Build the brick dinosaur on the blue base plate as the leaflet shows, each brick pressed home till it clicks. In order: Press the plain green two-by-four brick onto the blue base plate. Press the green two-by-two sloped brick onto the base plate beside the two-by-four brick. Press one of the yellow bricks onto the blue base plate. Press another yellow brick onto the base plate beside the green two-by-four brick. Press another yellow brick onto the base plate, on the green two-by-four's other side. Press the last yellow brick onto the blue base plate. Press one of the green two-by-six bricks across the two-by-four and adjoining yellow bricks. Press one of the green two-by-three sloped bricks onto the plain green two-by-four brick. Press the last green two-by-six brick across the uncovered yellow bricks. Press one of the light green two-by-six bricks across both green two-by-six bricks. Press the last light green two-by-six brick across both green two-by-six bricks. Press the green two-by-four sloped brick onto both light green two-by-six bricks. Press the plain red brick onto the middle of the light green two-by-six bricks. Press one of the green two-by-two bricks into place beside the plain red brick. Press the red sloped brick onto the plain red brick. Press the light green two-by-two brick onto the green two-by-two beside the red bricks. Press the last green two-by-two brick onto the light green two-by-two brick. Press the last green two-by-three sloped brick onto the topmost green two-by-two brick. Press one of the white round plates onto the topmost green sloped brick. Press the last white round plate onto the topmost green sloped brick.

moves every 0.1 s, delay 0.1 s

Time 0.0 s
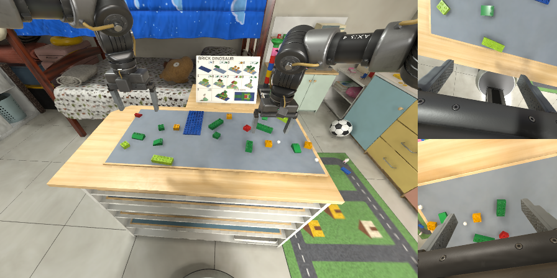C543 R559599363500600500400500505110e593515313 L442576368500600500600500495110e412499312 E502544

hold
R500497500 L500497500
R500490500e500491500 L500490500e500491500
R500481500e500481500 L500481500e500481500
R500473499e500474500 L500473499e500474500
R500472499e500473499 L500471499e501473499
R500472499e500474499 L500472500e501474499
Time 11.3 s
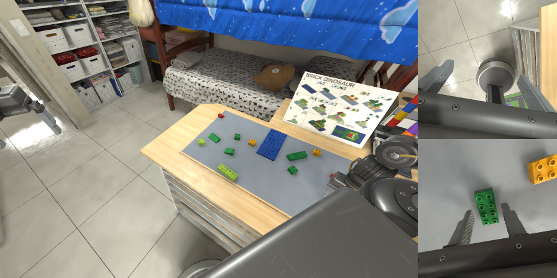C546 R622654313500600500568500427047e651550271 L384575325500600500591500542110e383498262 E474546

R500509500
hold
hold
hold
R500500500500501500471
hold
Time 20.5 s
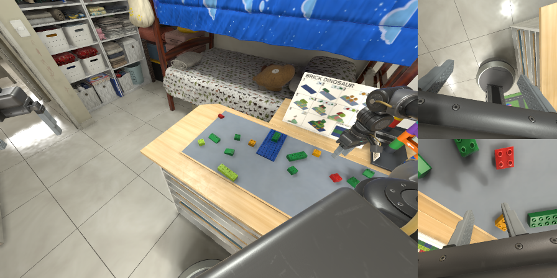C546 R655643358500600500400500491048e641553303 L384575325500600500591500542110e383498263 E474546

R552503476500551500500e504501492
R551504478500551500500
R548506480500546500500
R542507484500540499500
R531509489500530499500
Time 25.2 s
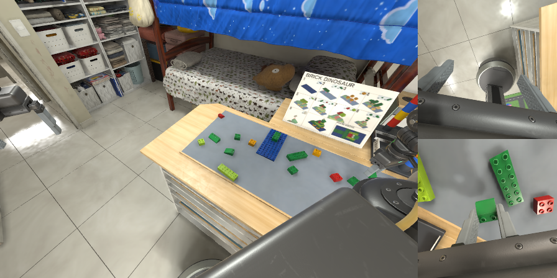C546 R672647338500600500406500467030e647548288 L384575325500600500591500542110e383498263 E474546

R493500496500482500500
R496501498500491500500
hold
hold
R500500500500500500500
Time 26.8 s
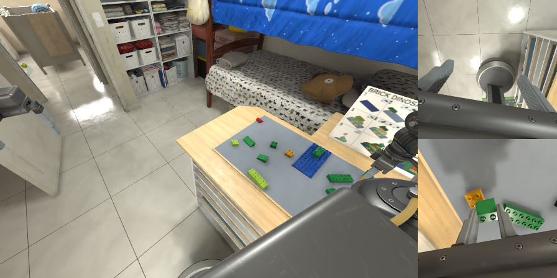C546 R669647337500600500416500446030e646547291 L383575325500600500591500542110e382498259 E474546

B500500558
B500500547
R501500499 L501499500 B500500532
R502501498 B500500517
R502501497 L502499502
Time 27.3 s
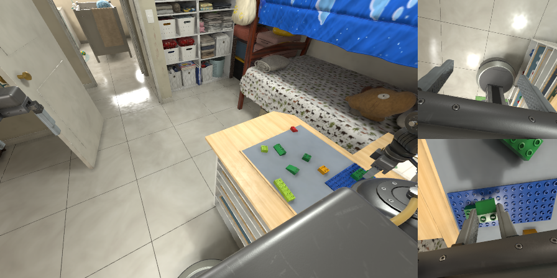C546 R669646337500600500416500446030e648547288 L383575325500600500591500542110e383498262 E474546

R502501498
hold
hold
L499501499
hold
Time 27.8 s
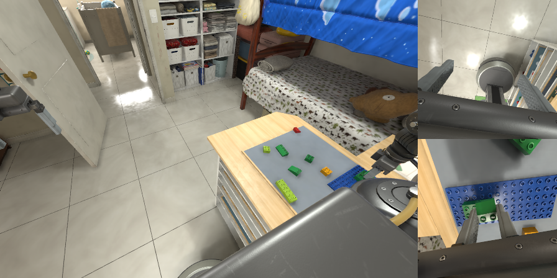C546 R669647336500600500416500446030e647547287 L383575325500600500591500542110e383498263 E474546

hold
hold
R502500502500493500500
R505499504500484500500
R508498507500472500500
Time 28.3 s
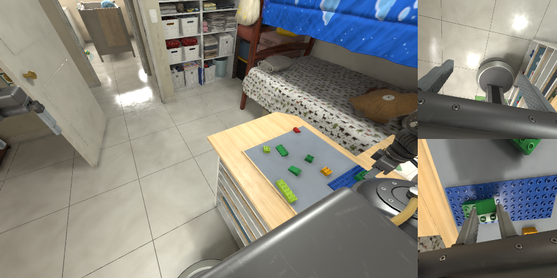C546 R670647337500600500419500442030e647547288 L384575325500600500591500542110e383498263 E474546

R511498509500463500500
R514498512500455500500
R515499513500451500500
R516500513500448499500
R515501513501448499500
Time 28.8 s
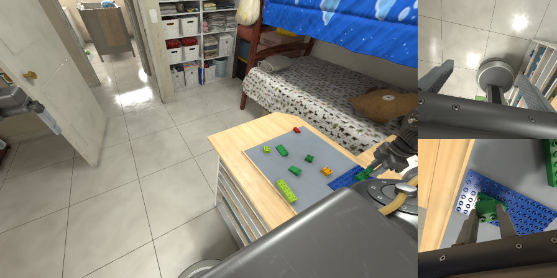C546 R676646341500600500473500404030e644548296 L384575325500600500591500542110e383498262 E474546

R514502511501453500500
R512504510500459500500
R508507507500470500500
R505509505500480499500
R503506502500489499500
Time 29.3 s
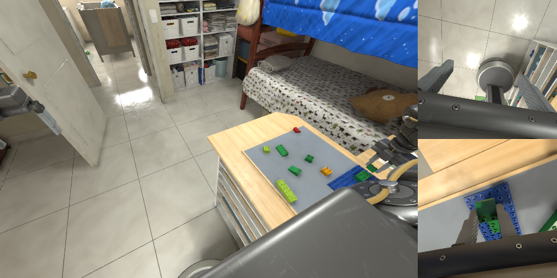C546 R681648346500600500539500408030e641554304 L384575325500600500591500542110e383498262 E474546

hold
hold
hold
hold
R501501499500501501500
R503503497
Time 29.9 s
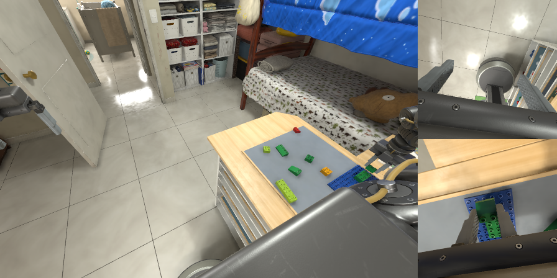C546 R682649346500600500545500411030e641555305 L384575325500600500591500542110e383498262 E474546

R502509497
R501513498
R499515500
R499513499
R499508499
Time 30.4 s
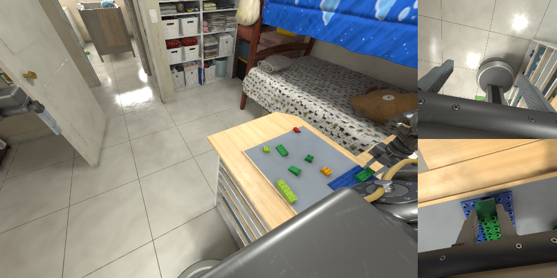C546 R682654346500600500544500410030e640558306 L384575325500600500591500542110e383498262 E474546

R499503499
R499502500
R499502501
R499502500
hold
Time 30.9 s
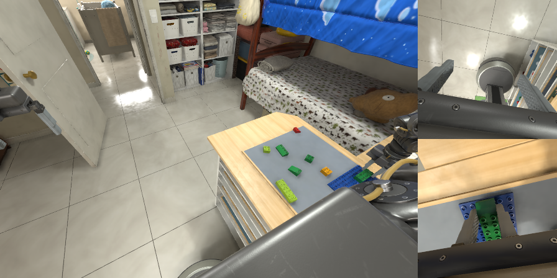C546 R682656346500600500544500410030e640558306 L384575325500600500591500542110e383499263 E474546

R500507500
R500511500
R500511500
hold
hold
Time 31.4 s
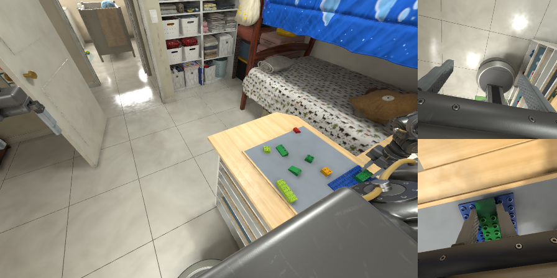C546 R683656346500600501544501410031e640559307 L384575325500600500591500542110e384499263 E474546

hold
R500504500
R500501500499500500511
R500500500
hold
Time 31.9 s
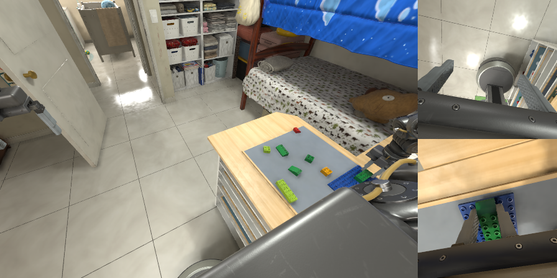C546 R682656345500600500544500410037e640558306 L384575325500600500591500542110e383498263 E474546

hold
hold
hold
hold
hold
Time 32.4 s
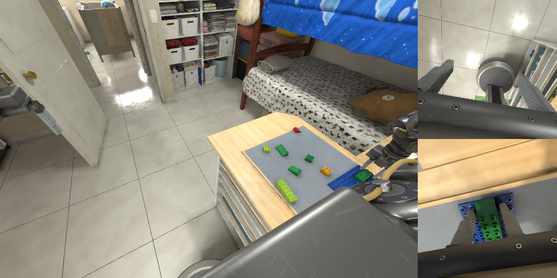C546 R682656345500600500544500410042e640558306 L384575325500600500591500542110e383498263 E474546

hold
hold
R500499500
hold
hold
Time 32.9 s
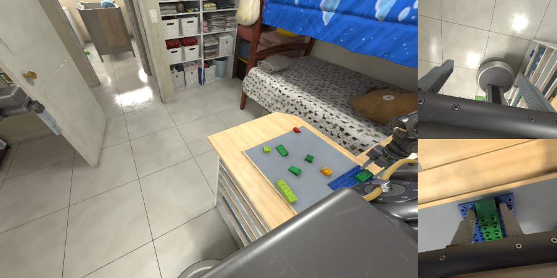C546 R682656345500600500544500410042e640558306 L384575325500600500591500542110e383498263 E474546

hold
R500490499
R497480499500499500500
R483471497501496500500
R464472496501492500506e514467469
R447477493500488500500
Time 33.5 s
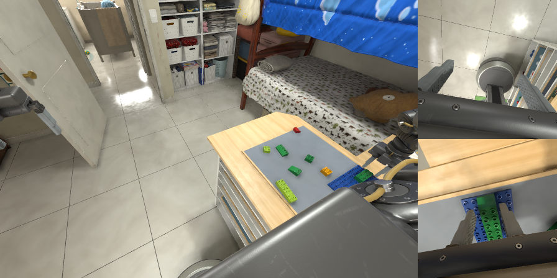C546 R678649345500600500547500412042e643549299 L384575325500600500591500542110e383498262 E474546

R436485492500485501500
R432492491500484501500
R431495492500484501500
R430498492499485500500
R429499492499484500500
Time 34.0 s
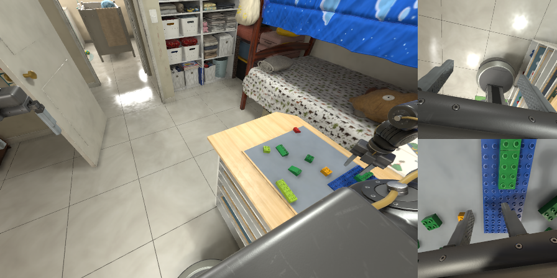C546 R648643342500600500567500425048e646541289 L384575325500600500591500542110e383498263 E474546

R429502492500484501500
R431504492500484501500
R437507493500486501500
R446509494499488501500
R461511495499491501500
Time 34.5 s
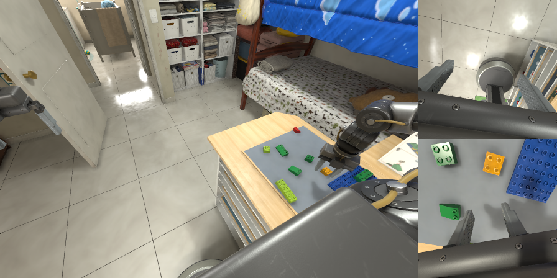C546 R616644339500600500583500444048e645545296 L384575325500600500591500542110e383498263 E474546

R475511497500494500500
R489508498
hold
hold
hold
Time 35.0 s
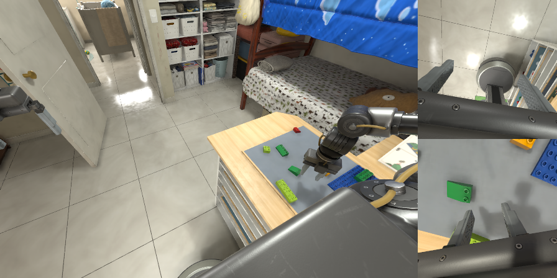C546 R607648338500600500587500450048e643548299 L384575325500600500591500542110e383498262 E474546

hold
B496500500
B483500500
B467500500
B456500500
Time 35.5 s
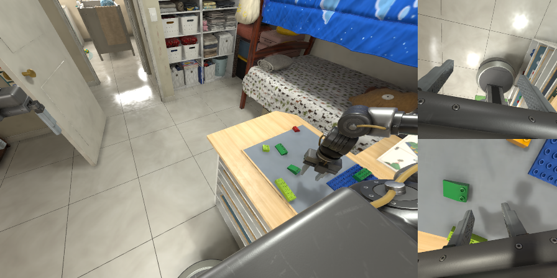C546 R608648337500600499587499450048e643548299 L384576325500600499591500542110e383498262 E474546

B453500500
B461500499
B476500500
R497502505499500500500 B492500497
B500500489
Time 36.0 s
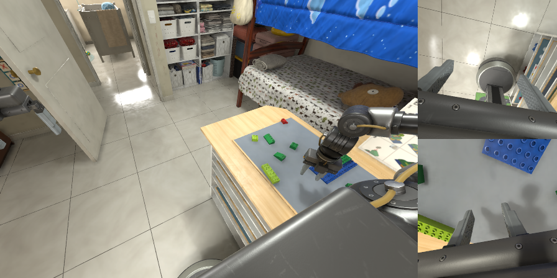C545 R607648338500600501587501450048e643548301 L383574325499600501591500542110e382499264 E474546

R498501503 B502500475
R502499498 L502499499 B501500461
R504499496 B500500449
L504498499 B499500440
L501500502 B500500432
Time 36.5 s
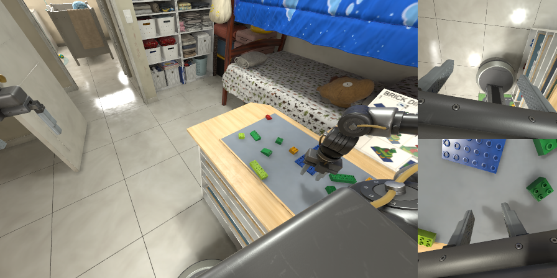C546 R607648338500600500587500450048e643548300 L384575325500600500591500542110e383499263 E474546

B500500426
R500500500 B500500421
B500500420
R502500498 B500500422
B500500425
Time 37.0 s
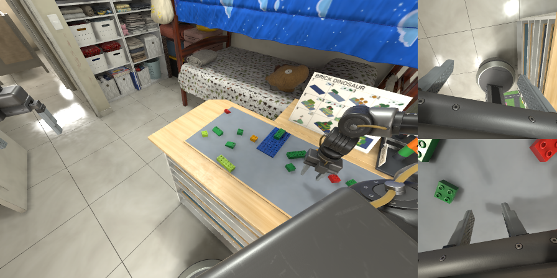C546 R608648337500600500587500450048e643547299 L384575326500600500591500542110e383499263 E474546

B500500431
B500500439
R499499500 B500500449
R499499500 B500500461
L499500499 B500500473
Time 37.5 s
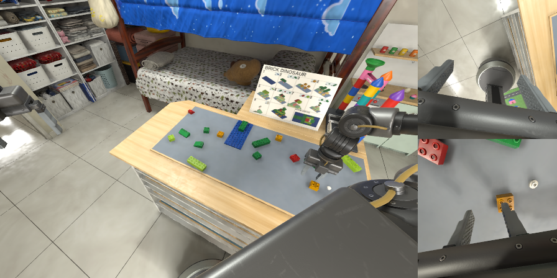C546 R608648337500600500587500450048e642547301 L384575326500600500591500542110e383498261 E474546

R498499501 L498500499 B500500487
L497500498
R498500501
R499500500
hold
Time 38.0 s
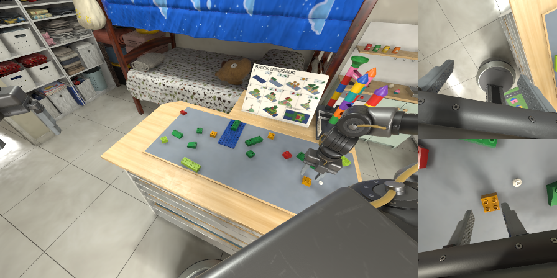C546 R607648338500600500587500450048e643548300 L384575325500600500591500542110e383498263 E474546

hold
R503509498
R504517496500501500500
R504522496
R502521498
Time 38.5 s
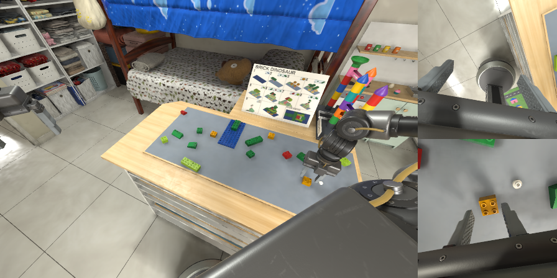C546 R609653337500600500586500449048e643549300 L384575325500600500591500542110e383498263 E474546

R501515499
R500509499
hold
R500501500
hold
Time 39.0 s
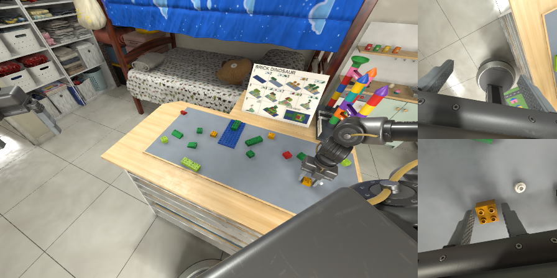C546 R609658336500600500586500449048e642550302 L384575325500600500591500542110e383498263 E474546

R500500500500500500471
hold
hold
hold
hold
hold
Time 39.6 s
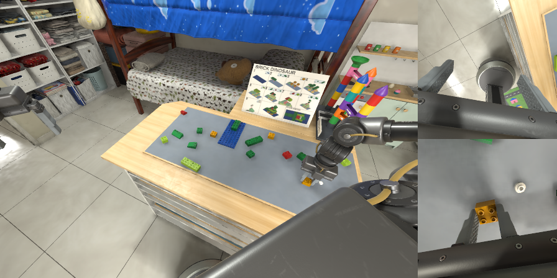C546 R609658336500600500586500449030e642550302 L384575325500600500591500542110e383498262 E474546

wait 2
R500489500
R497479502
R485472514
R470474527500499500500
R455480541
R448487548500498499500
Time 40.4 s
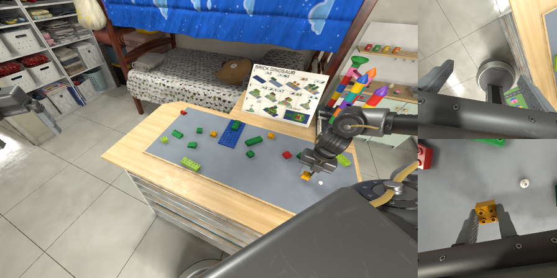C546 R601648344499600500587501450030e639554308 L384575325500600500591500542110e383498263 E474546

R444493551e459533555
R444496550500498500500e453522555
R444497550e448509554
R445499550500498500500e445498551
R444500551e440489549
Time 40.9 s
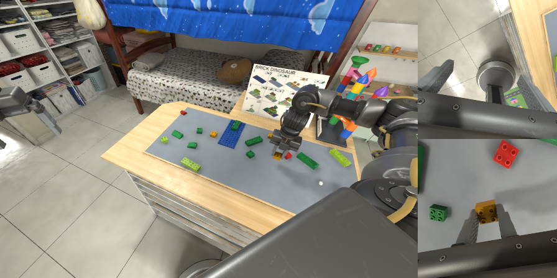C546 R576645368499600499588500452030e617563333 L384575325500600500591500542110e383499263 E474546

R444502551e436485544
R444504550501499500500e432481539
R446507549501498500500e426480535
R452510545e428489527
R458512539501499500500e434501518
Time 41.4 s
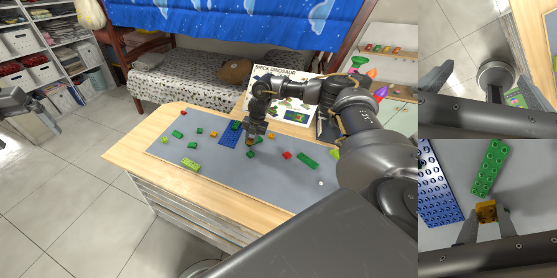C546 R550647392500600499589500454030e584555352 L384575325500600500591500542110e383498262 E474546

R471516527501499500500
R482517516
R493512506
hold
hold
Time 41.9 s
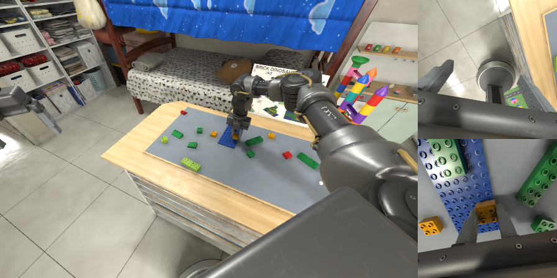C546 R539653403500600500589500455030e569559355 L384575325500600500591500542110e383498262 E474546

hold
R500501499
hold
hold
R501501499
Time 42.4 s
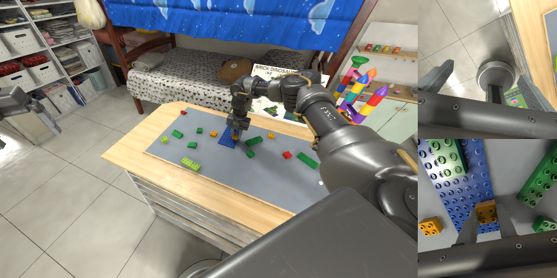C546 R539653403500600500589500455030e569559355 L384575325500600500591500542110e383498262 E474546

hold
hold
hold
R500505500
R499509500500499500500
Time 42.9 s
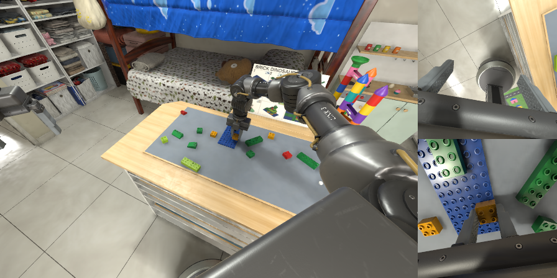C546 R539654402500600500589500455030e569559355 L384575325500600500591500542110e383498262 E474546

R500509499
hold
R501502500
L500500500
R501502501
R500503501
R500507501
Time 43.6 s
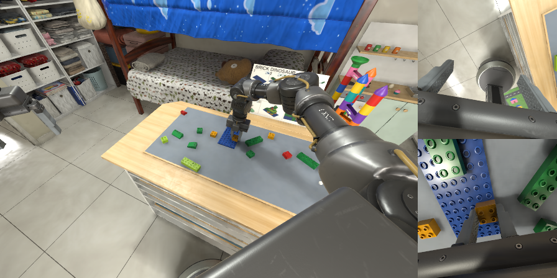C546 R539656403500600500590500456030e569561355 L384575325500600500591500542110e383499263 E474546

R500512500
hold
hold
R501510500
hold
hold
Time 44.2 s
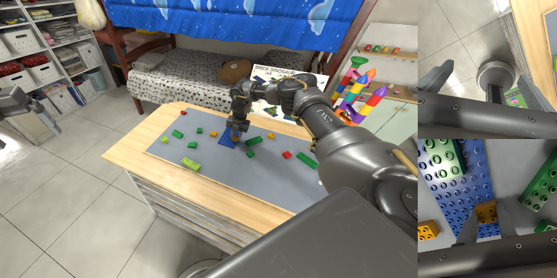C546 R539656403500600500590500456031e568562356 L384575325500600500591500542110e383499263 E474546

R501505499
R501502499499500500511
R500501499
hold
R500500499500500500500
hold
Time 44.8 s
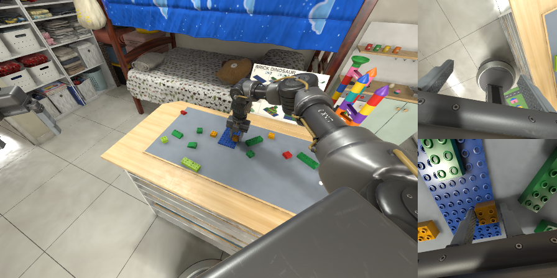C546 R539657402500600500590500456041e568561355 L383575325500600500591500542110e383498262 E474546

hold
hold
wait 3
R500499500
hold
R500499501
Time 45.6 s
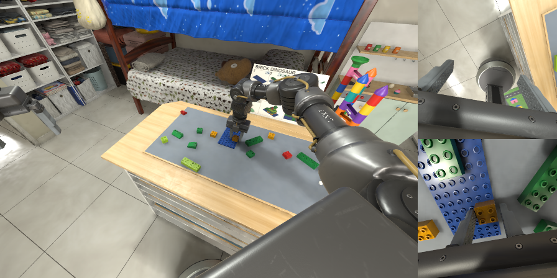C546 R539656402500600500590500456041e569561355 L383575325500600500591500542110e383498262 E474546

hold
hold
hold
R500489499
R503479497500499500500
R518473487500495500500
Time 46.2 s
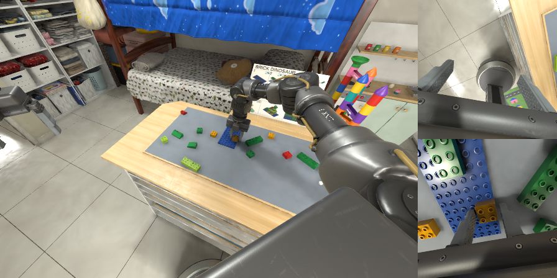C546 R539653402500600500590500456041e570559355 L383575325500600500591500542110e383498262 E474546

R536476473500489500506
R551482462500485500500
R558488456500483500500e574486475
R561493454500482500500e572488469
R561494454499481500500
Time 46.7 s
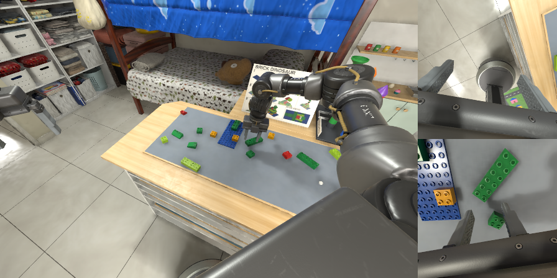C546 R561645385500600501598500478047e600551345 L383575325500600500591500542110e383498262 E474546

R561495453499481500500
R561497453499481500500
R562498453500481500500
R562499454500481500500
R561499454499482500500
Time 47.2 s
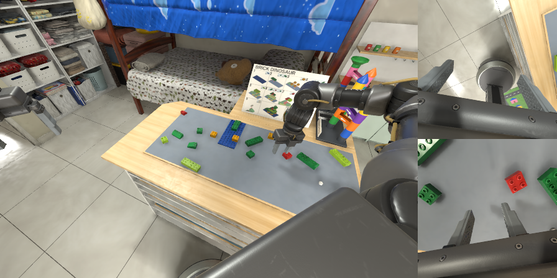C546 R590643362500600501599500510047e630552322 L383575325500600500591500542110e383499262 E474546

R561499453499482500500
R561500453499482500500
R561501453500481500500
R560503454500481500500e526498436
R561503454500481499500e520485438 Le501499500
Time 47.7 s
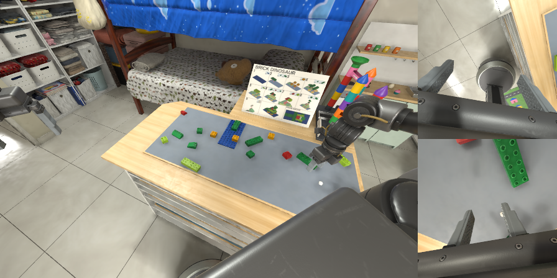C546 R619644340499600500592501540047e647555290 L383575325500600500591500542110e383499263 E474546

R562503455500481499500e514479443
R561503455500481499500e510483445
R556505458500483500500e506490452
R548507464500486500500
R535509474500489500500
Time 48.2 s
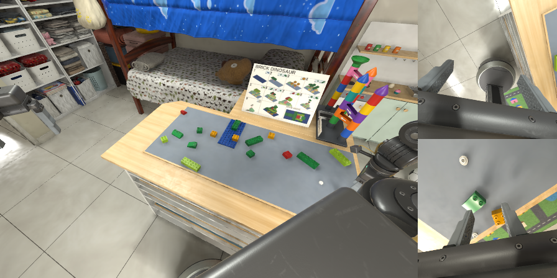C546 R646645319500600500577500564047e651548265 L383575325500600500591500542110e383498263 E474546

R522510483500493500500
R510506492500496499500
R503503497
hold
R500500500
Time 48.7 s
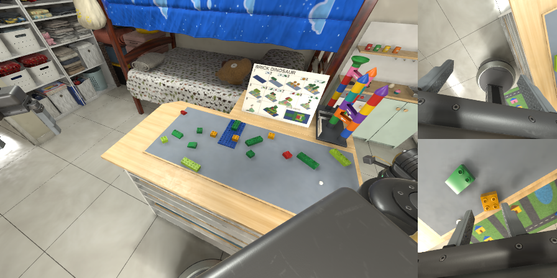C546 R652648314500600500572500569047e651547262 L383575325500600500591500542110e383498262 E474546

hold
R501504502
R502513504
R503520505
R502522503e500510510
R501517501e500508506
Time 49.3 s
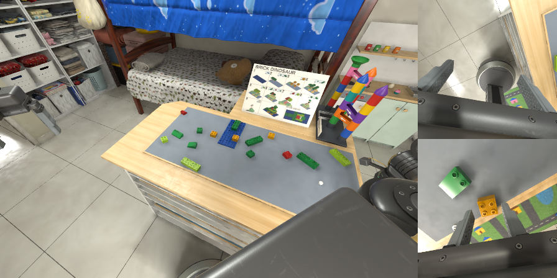C546 R653653315500600500572500569047e651548265 L383575325500600500591500542110e383498262 E474546

R499511500e500507503
R500506500
hold
hold
hold
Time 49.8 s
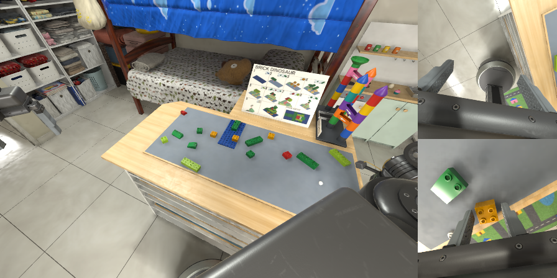C546 R653658316500600500572500569047e651551267 L383575325500600500591500542110e383498262 E474546

R500499499500500501471
hold
hold
hold
hold
hold
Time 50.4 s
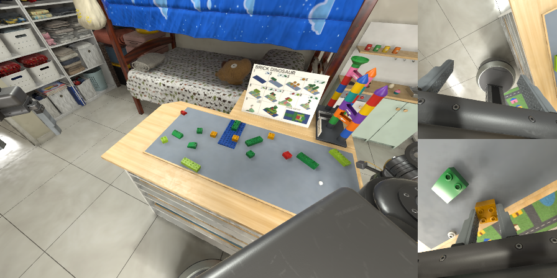C546 R653658315500600500572500569030e651551266 L383575325500600500591500542110e383498262 E474546

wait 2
R500490500
R498479503
R489472516
R478473533e498496522
R467478549500499500500e495503539
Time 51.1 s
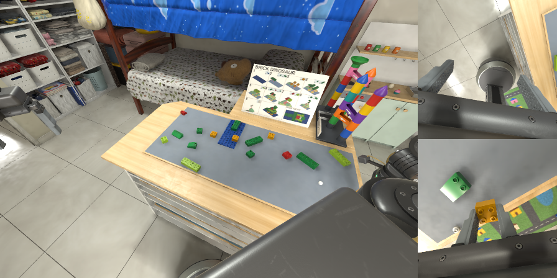C546 R650649321500600500572500569030e651549269 L383575325500600500591500542110e383498263 E474546

R463485557e492507550
R461490561499498500500e488509558
R461491562e483509562
R460494561
R460495561501499499500
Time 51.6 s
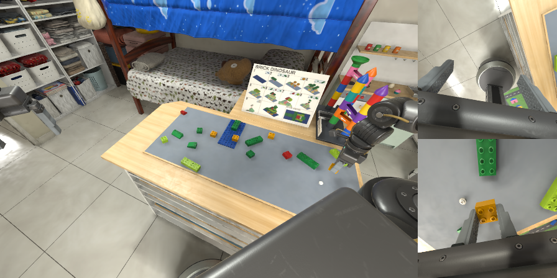C546 R634643347499600499571501570030e647551290 L383575325500600500591500542110e383498262 E474546

R460497561
R460498561501498499500
R459500562
R461502560500498500500
R463504556e451504551
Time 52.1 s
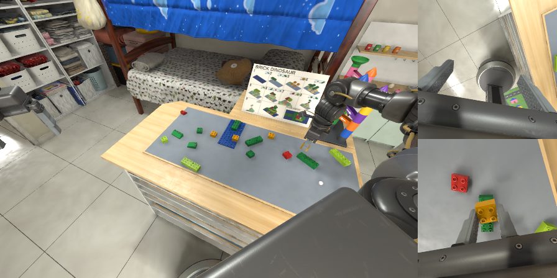C546 R615643377500600500570500572030e632555318 L383575325500600500591500542110e383498262 E474546

R468506547e453498544
R478508535e462496532
R487508522e474500520
R495506510e487500509
R498503503e496502502
